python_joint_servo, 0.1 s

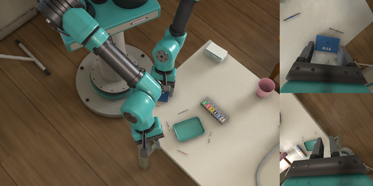R joints -16 46 81 -31 37 47, 792 -112 159, 40 11 -91, -20 -96 -20, 20. L joints -10 40 129 -135 12 106, 565 35 21, 35 -24 -90, -56 -83 0, 69. Camera 1121 -281 1350, -40 16 -90, 42 91 -3
right.servo_j([-0.272, 0.801, 1.415, -0.540, 0.648, 0.828])
right.gripper.move(0.020)
left.servo_j([-0.169, 0.699, 2.244, -2.363, 0.205, 1.856])
left.gripper.move(0.069)

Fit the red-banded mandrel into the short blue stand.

left.gripper.move(0.029)
